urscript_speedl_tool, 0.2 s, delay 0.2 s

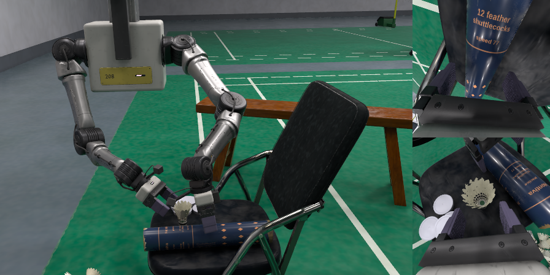R -137 654 1200, 78 57 -27, -33 0 -95, 68. L -4 658 1093, 19 96 -19, -8 20 98, 94. Base. Camera 1139, -1 33 94, 100 2 0

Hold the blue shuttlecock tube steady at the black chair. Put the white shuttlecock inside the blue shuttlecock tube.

speedl(in_tool([-0.011, 0.001, 0.080, -0.01, 0.00, -0.03]), a=5) # right
rq_move(106) # right
speedl(in_tool([-0.002, 0.001, 0.074, -0.01, 0.00, 0.00]), a=5) # left
rq_move(43) # left
set_base([0.000, 0.000, 0.00])
